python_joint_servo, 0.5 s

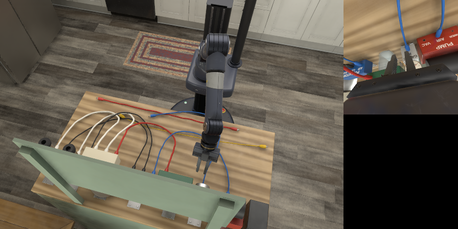R joints -11 47 72 -17 30 27, 699 97 109, 55 -4 -83, 6 100 0, 24. Torso joints 578. Base. Camera 1177 99 1288, -52 -15 -84, -26 97 -1
arm.servo_j([-0.200, 0.818, 1.252, -0.298, 0.523, 0.479])
arm.gripper.move(0.024)
torso.move(0.578)
base.move(0.000, 0.000, 0.000)

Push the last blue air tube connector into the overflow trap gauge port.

arm.servo_j([-0.114, 0.572, 1.606, -0.613, 0.537, 1.008])
